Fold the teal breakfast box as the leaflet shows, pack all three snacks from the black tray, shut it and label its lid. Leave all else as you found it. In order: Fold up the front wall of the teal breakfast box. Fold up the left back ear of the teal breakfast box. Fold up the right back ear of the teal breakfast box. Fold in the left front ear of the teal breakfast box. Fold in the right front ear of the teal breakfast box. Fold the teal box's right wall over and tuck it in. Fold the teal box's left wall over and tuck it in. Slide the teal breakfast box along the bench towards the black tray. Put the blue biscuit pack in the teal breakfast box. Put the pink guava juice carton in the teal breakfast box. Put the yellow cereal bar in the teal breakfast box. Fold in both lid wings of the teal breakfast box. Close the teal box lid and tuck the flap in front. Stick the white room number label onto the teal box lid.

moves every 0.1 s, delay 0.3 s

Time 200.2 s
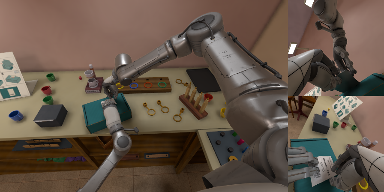C546 R453638377509599487410514541014t516536634i524565635m507566635r489566632e547543354 L453638361459544580520590461000t518455634i525444635m506442635r489449631e430645238 E478546

R500512498 Lt495485494
R501512499 Lt495485494
R502511498 Lt495484493r500501500
Rt500505499i500501500m500502501 Lt495483493
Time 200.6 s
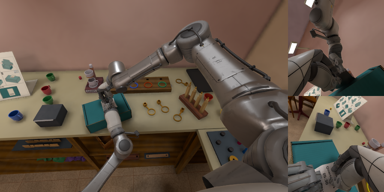C546 R447644373509599487410514540014t516536634i524565635m507566635r489566632e542549354 L453642359459544580520590461000t518455634i525444635m506443635r489450631e430646237 E478546

Rt501511497i500497499m500500501 Lt495483493
Rt502517495i499494498m500499500 Lt495483493
Rt502519494i499493498m500498500 Lt496487496i498508497m500503499
R503509498t500511496 L500499500t498496499i499503499m500501500r500499500
